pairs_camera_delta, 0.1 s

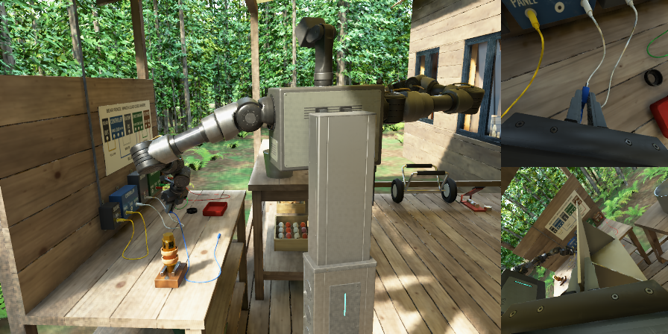R 508 -302 1708, -93 28 23, 31 30 90, 3. L -371 196 1636, -38 75 54, 65 -20 73, 11. Base. Camera 1471, -3 -97 -23

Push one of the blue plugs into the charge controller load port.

R: position x=+0 y=-1 z=+0 rotation rx=+0.1 ry=-0.2 rz=+0.8 grip=-3 | L: position x=-33 y=-9 z=+14 rotation rx=-0.3 ry=-9.9 rz=-1.8 grip=-11 | base forward=+0 left=+0 turn_left=+0.0
